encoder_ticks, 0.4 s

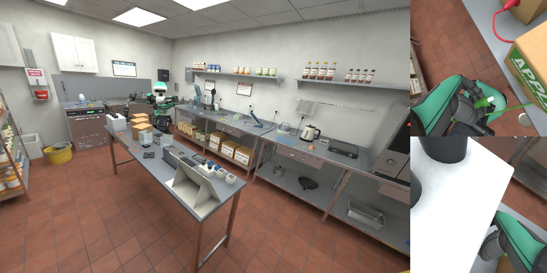R joints 107 36 -123 64 -82 80 -24, 614 -322 922, 36 23 -90, -54 -74 -41, 14, tips 14 30 124, 24 59 125, 9 60 126, -10 43 56, -22 42 51. L joints 117 28 -113 124 98 -69 152, 325 -11 958, -26 -53 -81, -41 -70 59, 16, tips 15 -29 124, 24 -59 125, 6 -61 125, -11 -43 56, -22 -42 51. Torso joints 274. Base. Camera 2564 1046 1679, -92 -8 -38, -12 99 9
3270,2455,646,2773,1115,2953,1772,14,14,30,124,24,59,125,9,60,126,-10,43,56,-22,42,51,3383,2371,765,3457,3164,1258,3773,16,15,-29,124,24,-59,125,6,-61,125,-11,-43,56,-22,-42,51,274,0,0,2048

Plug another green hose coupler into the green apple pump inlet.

3259,2444,650,2737,1117,2951,1750,0,22,76,99,20,37,115,5,35,112,-10,43,56,-22,42,51,3382,2368,765,3452,3166,1257,3770,1,18,-57,113,22,-47,121,5,-47,119,-11,-43,56,-22,-42,51,274,0,0,2048
